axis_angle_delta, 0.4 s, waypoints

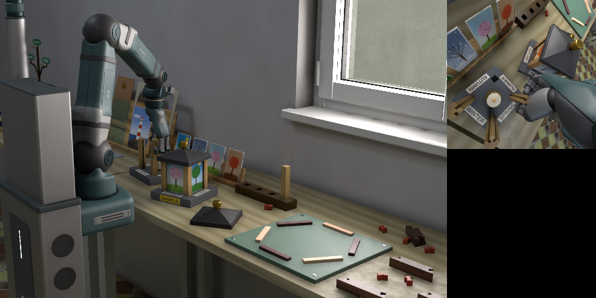R 398 227 127, -4 58 -82, -4 -82 -57, 11, tips 16 47 119, 23 72 97, 5 75 103. Base. Camera -761 -1630 710, 60 76 -26, 79 -62 1

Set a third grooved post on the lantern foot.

position: -0.4 0.5 -0.8; rotation: 0.70 0.68 -0.20 0.1; gripper: 0.0; thumb: 0.1 0.7 -0.3; index: 0.0 -0.1 0.0; middle: 0.0 -0.1 0.0
base: 0.0 0.0 0.0
